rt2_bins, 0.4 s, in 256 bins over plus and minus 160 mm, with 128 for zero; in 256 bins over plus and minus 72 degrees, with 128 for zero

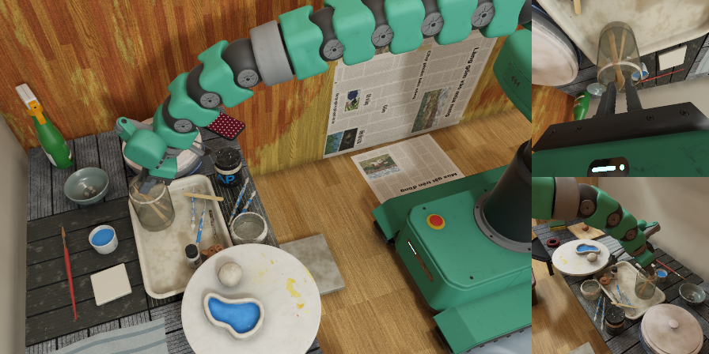R 884 -190 532, 48 -11 -87, 14 99 -5, 17. Camera 819 414 1234, -19 -60 -78, -95 31 -1

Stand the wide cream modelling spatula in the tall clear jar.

0 107 132 179 129 127 126 166
